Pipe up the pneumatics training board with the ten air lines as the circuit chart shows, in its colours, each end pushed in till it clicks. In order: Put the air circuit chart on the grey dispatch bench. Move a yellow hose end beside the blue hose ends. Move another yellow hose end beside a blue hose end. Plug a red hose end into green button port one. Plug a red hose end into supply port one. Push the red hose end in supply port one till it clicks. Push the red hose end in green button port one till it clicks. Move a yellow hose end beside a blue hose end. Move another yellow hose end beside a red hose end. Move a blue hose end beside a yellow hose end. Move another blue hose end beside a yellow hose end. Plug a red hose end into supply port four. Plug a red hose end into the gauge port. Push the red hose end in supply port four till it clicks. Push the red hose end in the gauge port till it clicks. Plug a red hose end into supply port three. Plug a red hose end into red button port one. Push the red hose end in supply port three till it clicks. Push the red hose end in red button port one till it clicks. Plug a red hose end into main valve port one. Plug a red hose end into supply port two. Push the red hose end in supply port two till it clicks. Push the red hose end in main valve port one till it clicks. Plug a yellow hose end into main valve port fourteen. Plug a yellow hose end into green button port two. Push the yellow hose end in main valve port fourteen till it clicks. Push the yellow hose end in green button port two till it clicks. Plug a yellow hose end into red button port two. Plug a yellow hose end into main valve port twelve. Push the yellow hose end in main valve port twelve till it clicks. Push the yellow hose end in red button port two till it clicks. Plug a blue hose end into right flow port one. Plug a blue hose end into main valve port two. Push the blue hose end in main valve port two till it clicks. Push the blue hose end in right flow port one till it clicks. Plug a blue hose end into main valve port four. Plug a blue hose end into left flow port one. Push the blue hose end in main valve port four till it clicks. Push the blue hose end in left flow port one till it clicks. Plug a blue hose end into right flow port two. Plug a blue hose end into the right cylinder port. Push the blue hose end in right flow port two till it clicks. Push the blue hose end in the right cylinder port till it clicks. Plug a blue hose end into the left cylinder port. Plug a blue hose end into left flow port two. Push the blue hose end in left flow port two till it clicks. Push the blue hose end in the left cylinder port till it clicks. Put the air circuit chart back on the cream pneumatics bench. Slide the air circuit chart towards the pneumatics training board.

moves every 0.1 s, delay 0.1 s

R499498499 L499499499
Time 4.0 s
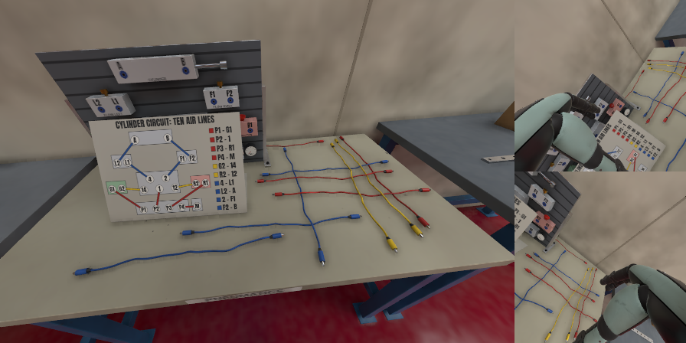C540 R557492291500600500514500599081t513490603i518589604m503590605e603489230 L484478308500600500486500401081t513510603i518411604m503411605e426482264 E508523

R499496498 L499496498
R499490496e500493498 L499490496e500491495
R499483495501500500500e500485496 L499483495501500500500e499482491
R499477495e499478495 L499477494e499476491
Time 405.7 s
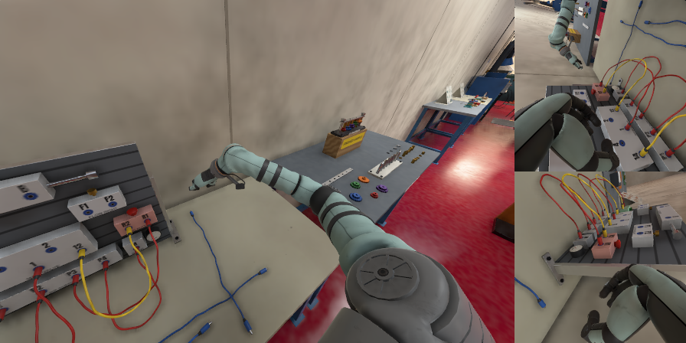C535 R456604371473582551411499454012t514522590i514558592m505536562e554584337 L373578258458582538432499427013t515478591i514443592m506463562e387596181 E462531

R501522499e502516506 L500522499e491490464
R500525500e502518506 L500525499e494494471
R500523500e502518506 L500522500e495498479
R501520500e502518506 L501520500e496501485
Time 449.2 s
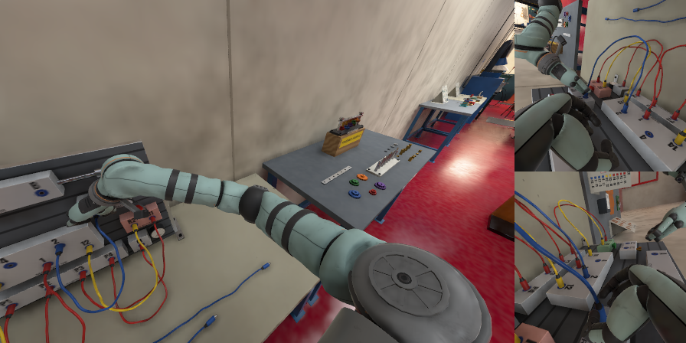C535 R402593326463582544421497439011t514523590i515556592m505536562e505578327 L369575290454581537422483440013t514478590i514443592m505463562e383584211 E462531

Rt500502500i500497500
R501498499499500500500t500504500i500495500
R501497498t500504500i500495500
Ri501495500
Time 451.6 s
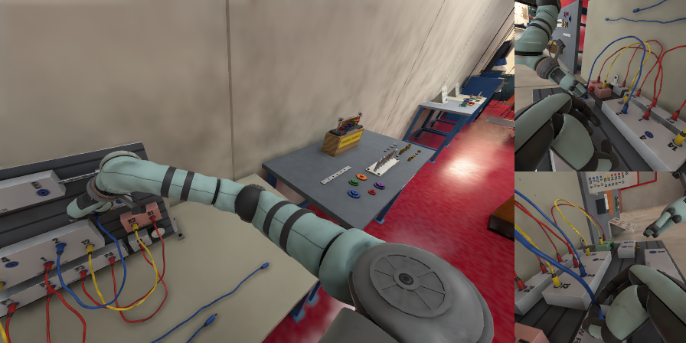C534 R399592328463582543421496439001t517527590i516545590m506537554e502576327 L368575290454581537422483440013t514478590i514443592m505463562e382584213 E462531

hold
hold
R500500507t499507497i501495498
R500500505t499503499i500498499
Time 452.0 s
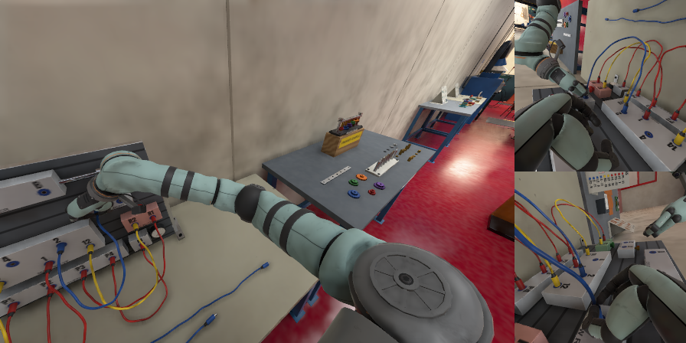C534 R399592328462582543421496439002t517527591i516545590m506538553e502576328 L368575291454581537422483440013t514478590i514443592m505463562e382584213 E462531

R500499503t500499500i500501500
R501499500
Rt500497500i500502501
R502498500t499497500i499503501
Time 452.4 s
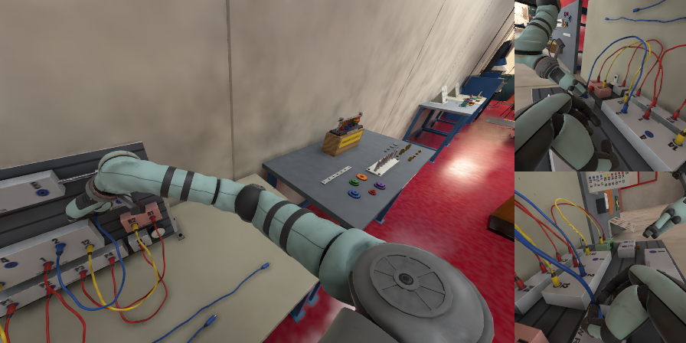C535 R399592327463582543421496439002t518526590i516545589m506538553e503576327 L369575290454581537422483440013t514478590i514443592m505463562e383584212 E462531

R502497499t499494501i499508502m500500501
R503495498t498496500i498512502m500499504
R505490496t498499500i499509501m500499506
R506485495t498501500i499504501m500499506
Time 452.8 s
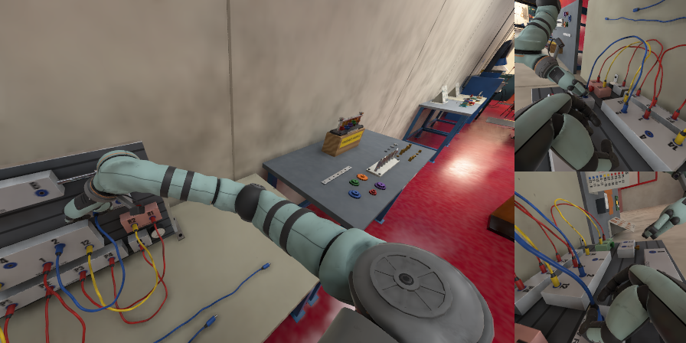C535 R400591326463582543421496439011t517521591i515554591m506537555e503575327 L369575290454581537422483440013t514478590i514443592m505463562e383584211 E462531

R506485495m500500505
R505487496t499501500
Rm499500502
R502497499
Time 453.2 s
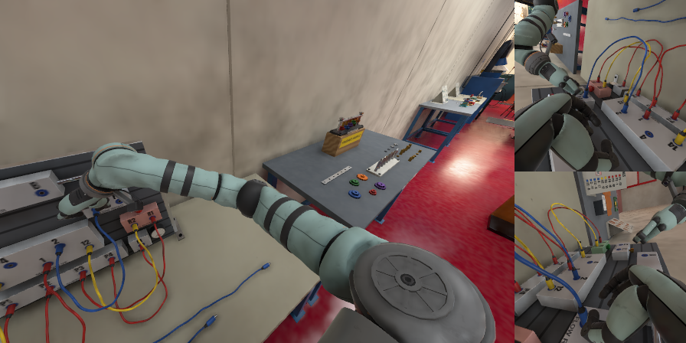C535 R402586324463582544421496439011t515523591i514556592m506536561e503573328 L369575290454581537422483440013t514478590i514443592m505463562e383584211 E462531

hold
hold
R505496495500503500500t499499500i500501500 L506495495500497500500
R509493490500506500500 L510492489500494500500
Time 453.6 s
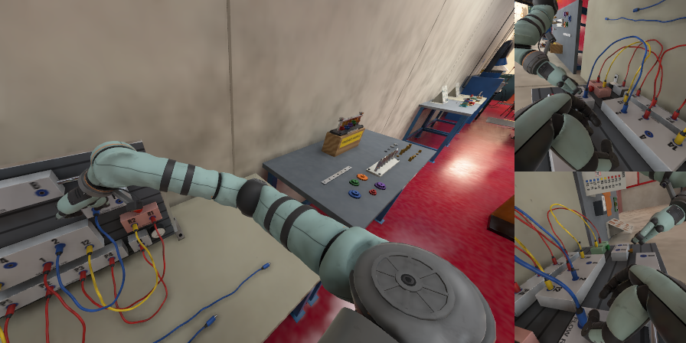C535 R402585323464582544420496441011t515523591i514556592m505536562e504573328 L370575289453581536423483439013t514478590i514443592m505463562e383583210 E462531

R515490482500510500500 L515490482501489499500
R521489477500514500500t500499500e502500502 L520491476502484498500e496499479
R526494479500518500500e503503501 L518496476502480498500e498502478
R529503484500520499500 L512505479501478499500e500505480
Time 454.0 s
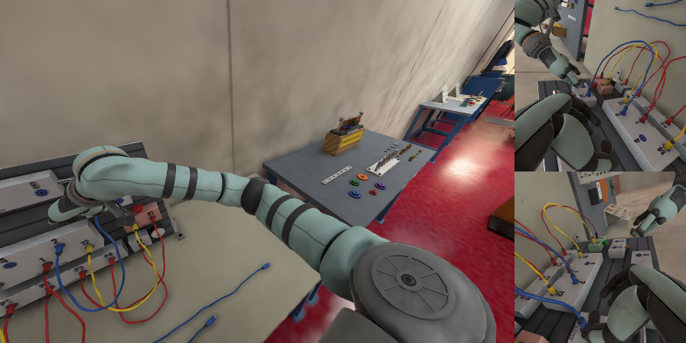C535 R411582315473582551409496458012t514522591i514557592m505536562e505573329 L376572280447581527439486422013t514478590i514443592m505463562e381583201 E462531

R532513493500521499500 L506515484501477499500
R534522500500522499500 L501523488502477498500
R535526504500522499500 L499527490502477498500
R535526505500522498500 L498528491502477499500e509518490
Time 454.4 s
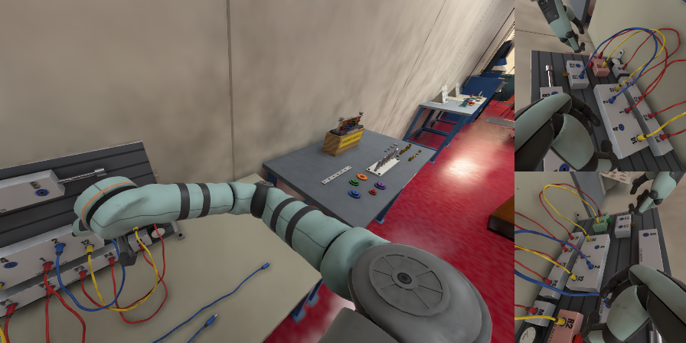C535 R425591314491582556401497489012t514522591i514557592m505536562e510578330 L376582273443582509469489405013t514478590i514443592m505463562e383588193 E462531

R536527504500522498500 L498527490502477500500e510519492
R535527504500522499500 L498527489502477500500e509517493
R535527505500523499500 L498528490502476500500e510517495
R536528506500523498500 L497527490502476501500e511517497
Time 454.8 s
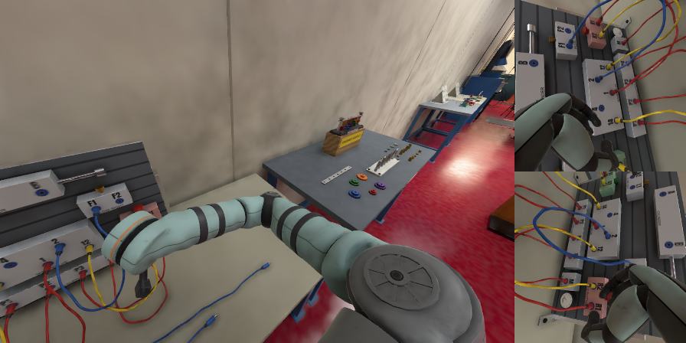C535 R441603316511583555403497523012t514522591i514557592m505536562e516588329 L374595268444582491505493400013t514478590i514443592m505463562e387596190 E462531

R536528505500522498500 L497527490502477501500e512518498
R535527505500522498500 L498527491502478501500
R530524505500519498500 L498523492502480501500
R523520501500515499500e506489511 L498519492502483501500
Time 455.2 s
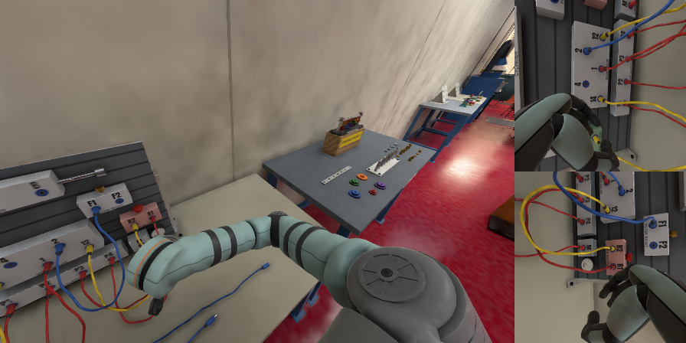C535 R454613318527583549413499549012t514522591i514557592m505536562e521598325 L373606264448582477535496406013t514478590i514443592m505463562e391602189 E462531

R524519502500515499500e499450534 L499518493501484502500
R528520507500517498500e497445530 L498520493501483501500
R528520507499518498500e495453520 L498520493501483501500
R523515504499515499500e494465511 L499515494501486501500
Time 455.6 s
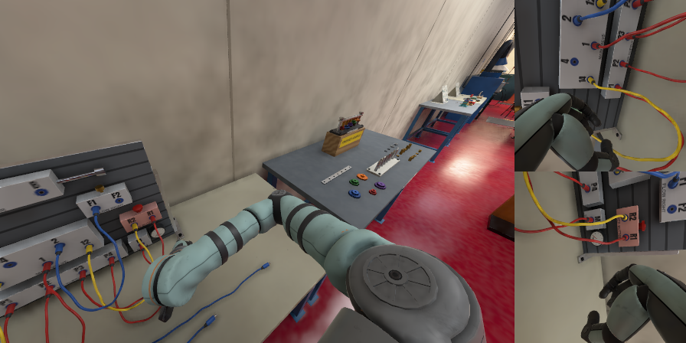C535 R465623319538582543426499568012t514522591i514557592m505536562e522586333 L371615260454582466558499418013t514478590i514443592m505463562e397609190 E462531

R516509502499510499500e495477506 L500510495501491501500
R508503501e497489502 L500504497500496501500
R503500500e499498501
Re500501500
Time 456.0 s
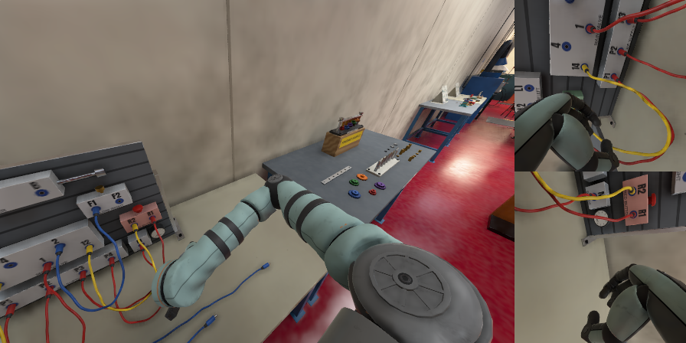C535 R471627321543582537435500576012t514522591i514557592m505536562e520574336 L371620259458582461567500426013t514478590i514443592m505463562e400612191 E462531

hold
hold
B496505500
B489513500
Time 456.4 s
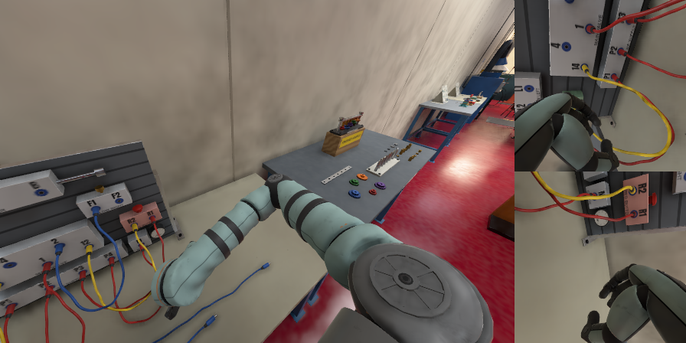C535 R471627320543582536435500576012t514522591i514557592m505536562e520574335 L371619258457582461567500426013t514478590i514443592m505463562e400612190 E462531

B481522500
B474530501
B468537501
B463542501
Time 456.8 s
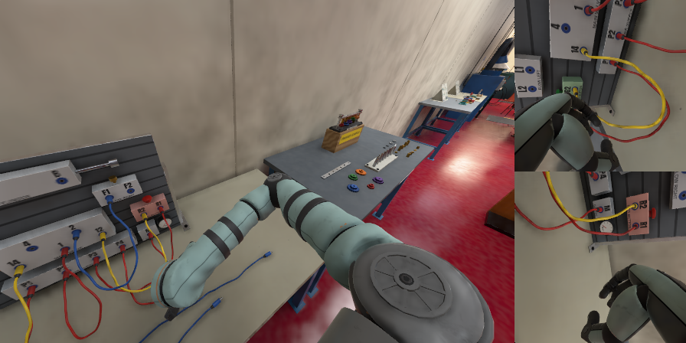C535 R471627319543582537435500576012t514522591i514557592m505536562e520574337 L371619258457582461567500426013t514478590i514443592m505463562e401612192 E462531

B460546501
B459548501
B459547500
B460545500
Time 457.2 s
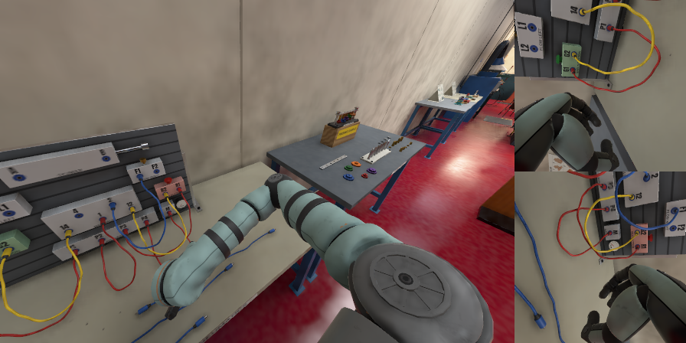C535 R471627321544582537435500576012t514522591i514557592m505536562e520574337 L371620259457582461567500426013t514478590i514443592m505463562e400612191 E462531

B463542501
B468537501
B475529501
B482521500
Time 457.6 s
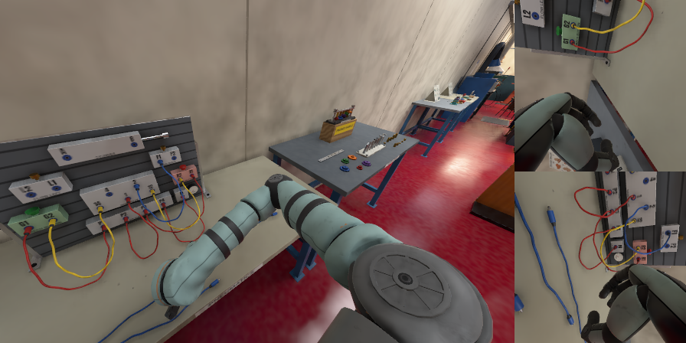C534 R471626322544582537435500576012t514522591i514557592m505536562e521575338 L371620260458582462567500426013t514478590i514443592m505463562e401612194 E462531

B490513500
hold
hold
hold
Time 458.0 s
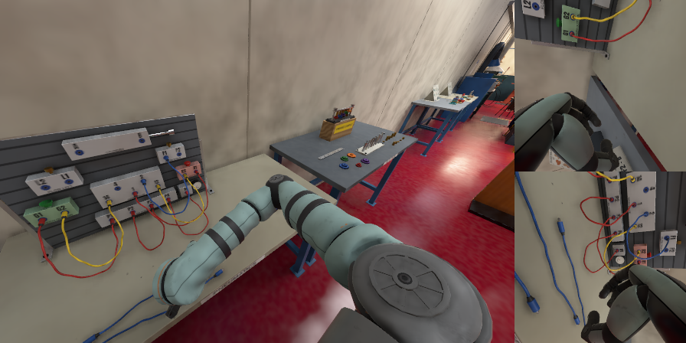C534 R471627321544582537435500576012t514522591i514557592m505536562e521575337 L371620260457582462567500426013t514478590i514443592m505463562e401612193 E462531

hold
hold
L501498497
hold
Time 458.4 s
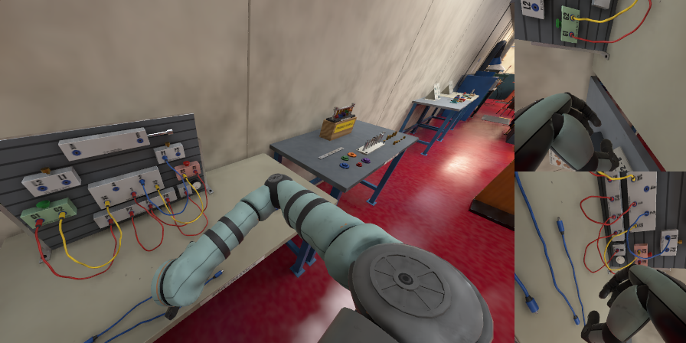C535 R471627321544582537435500576012t514522591i514557592m505536562e520574337 L371619259457582461567500426013t514478590i514443592m505463562e400612191 E462531

hold
R502503501 L503504499
R504509501e502506499 L505511496500499500500
R506516500e503507499 L507521492500498500500
